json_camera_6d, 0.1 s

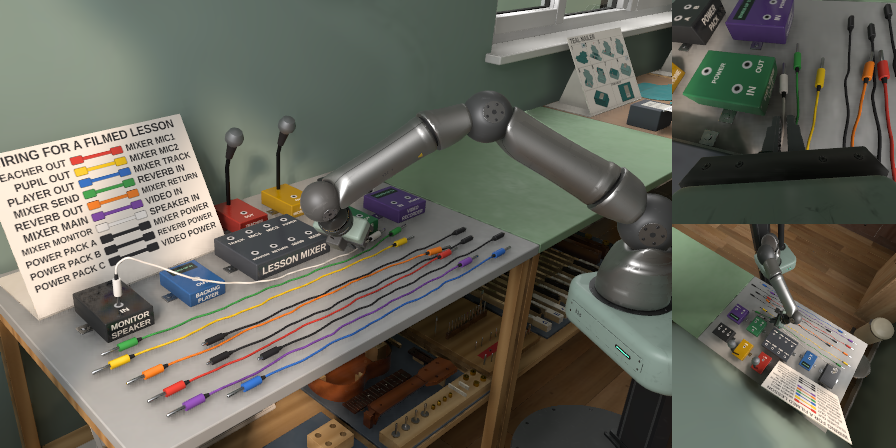R 47 44 1457, 34 39 86, 86 25 -45, 8. Base. Camera 687, 3 -90 -43
{"arm": {"position": [0.047, 0.044, 1.457], "rotation": [0.391, -0.888, 0.244, 0.855, 0.252, -0.453], "gripper": 0.008}, "base": [0.000, 0.000, 0.000]}

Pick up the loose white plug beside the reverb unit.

{"arm": {"position": [0.056, 0.040, 1.465], "rotation": [0.375, -0.892, 0.252, 0.868, 0.242, -0.433], "gripper": 0.009}, "base": [0.000, 0.000, 0.000]}
